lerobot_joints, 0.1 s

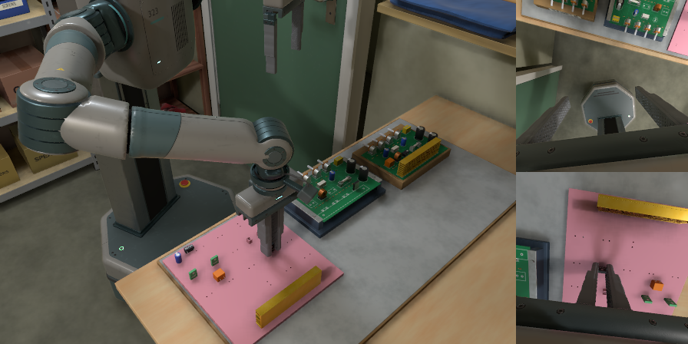R joints 104 53 -115 95 -83 75 61, 625 -384 43, 0 0 -100, -38 -93 0, 15. L joints 109 17 -82 109 -68 96 -85, 472 -2 265, 0 0 -100, 0 -100 0, 128. Torso joints 598. Base. Camera 909 -940 753, -37 67 -64, 88 47 -2
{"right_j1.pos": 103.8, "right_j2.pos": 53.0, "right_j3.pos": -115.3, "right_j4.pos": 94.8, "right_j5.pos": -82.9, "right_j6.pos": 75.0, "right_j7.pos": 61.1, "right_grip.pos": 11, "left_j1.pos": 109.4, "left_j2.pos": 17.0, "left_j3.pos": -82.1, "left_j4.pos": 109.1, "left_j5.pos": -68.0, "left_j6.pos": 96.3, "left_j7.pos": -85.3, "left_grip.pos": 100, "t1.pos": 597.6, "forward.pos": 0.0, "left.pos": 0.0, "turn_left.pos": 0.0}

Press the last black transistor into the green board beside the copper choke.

{"right_j1.pos": 105.9, "right_j2.pos": 51.6, "right_j3.pos": -115.7, "right_j4.pos": 94.6, "right_j5.pos": -81.3, "right_j6.pos": 76.0, "right_j7.pos": 51.8, "right_grip.pos": 0, "left_j1.pos": 109.5, "left_j2.pos": 17.0, "left_j3.pos": -82.1, "left_j4.pos": 109.1, "left_j5.pos": -68.0, "left_j6.pos": 96.3, "left_j7.pos": -85.3, "left_grip.pos": 100, "t1.pos": 597.1, "forward.pos": 0.0, "left.pos": -0.1, "turn_left.pos": 0.0}
